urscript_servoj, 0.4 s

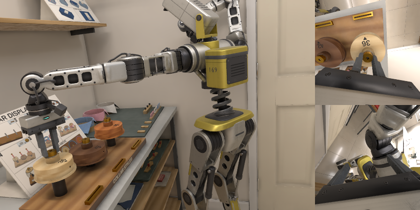R joints 163 20 -139 117 -4 108 144, 176 -161 392, -73 -24 -64, -69 19 70, 110. L joints 84 120 -87 43 94 -91 -61, -33 773 178, 1 -1 -100, -27 96 -1, 26. Torso joints 453. Base. Camera -804 871 467, 81 -53 -26, -57 -82 -11
servoj([2.8373, 0.3492, -2.4308, 2.0479, -0.0669, 1.8893, 2.5151]) # right
rq_move(0) # right
servoj([1.4735, 2.0993, -1.5152, 0.7579, 1.6362, -1.5899, -1.0641]) # left
rq_move(194) # left
set_torso([0.453])
set_base([0.000, 0.000, 0.0000])

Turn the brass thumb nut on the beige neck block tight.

servoj([2.8384, 0.3486, -2.4293, 2.0469, -0.0653, 1.8898, 2.5160]) # right
servoj([1.4931, 2.1078, -1.5087, 0.7744, 1.6051, -1.5889, -1.9532]) # left
rq_move(255) # left
set_base([0.000, 0.000, 0.0001])
